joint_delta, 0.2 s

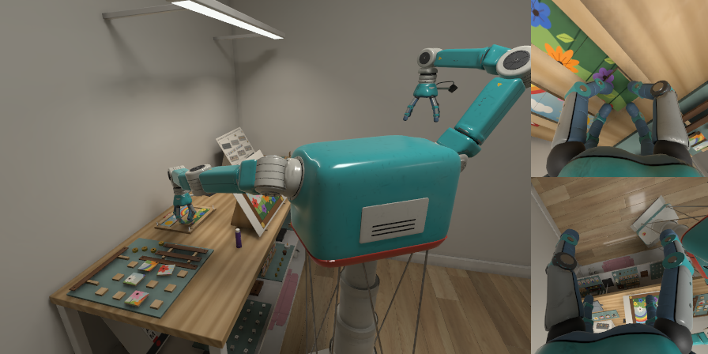R joints 17 146 1 105 -31 94 105, 280 -396 465, 0 0 -100, 0 100 0, 126, tips 0 -73 123, 72 0 123, 0 72 123, -72 0 123. L joints 58 54 -52 29 -100 88 -136, 509 574 42, -13 -4 -99, -49 -86 10, 37, tips 0 24 122, 21 0 121, 0 -26 122, -23 0 122. Torso joints 515. Base. Camera -675 452 654, 92 -20 -35, -23 -97 -4

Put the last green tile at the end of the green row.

R500500500500500500500500i500500500r500500500 L490508506511506492494485t500497499i500500500m500505498r503500499 B500500500
